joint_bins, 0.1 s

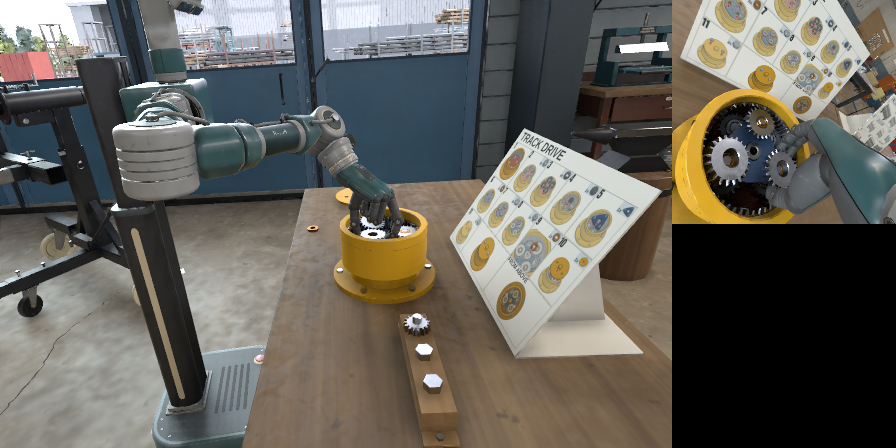R joints 97 81 -101 127 51 -85 77, 454 -351 115, -7 -12 -99, 86 -51 0, 47, tips 15 15 124, 24 77 125, 6 77 125, -10 43 55, -22 42 50. Torso joints 630. Base. Camera 305 -1056 453, 10 91 -40, 99 -13 -6

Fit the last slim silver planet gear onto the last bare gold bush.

128 128 128 128 128 128 128 80 130 138 122 127 122 126 127 123 125 128 128 128 128 128 128 128 128 128 128
